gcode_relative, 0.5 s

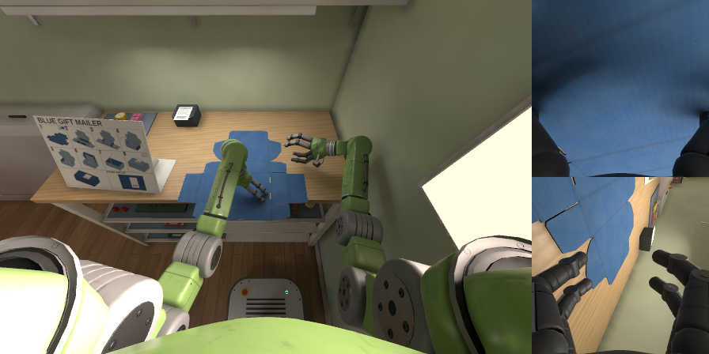R 639 -114 971, 34 86 -39, 7 39 92, 73, tips 18 -45 146, 18 45 146, -18 45 146, -18 -44 146. L 502 99 856, 2 -1 -100, 37 93 0, 126, tips 18 101 127, 18 -102 128, -18 -102 128, -18 102 128. Base. Head 0 55. Camera 104 -2 1533, 57 0 -82, 0 -100 0

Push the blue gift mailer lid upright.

T1 G91 G1 X11.0 Y2.8 Z-5.9 A5.8 B-0.1 C-0.8 S73.9
T2 G91 G1 X-15.6 Y1.3 Z0.9
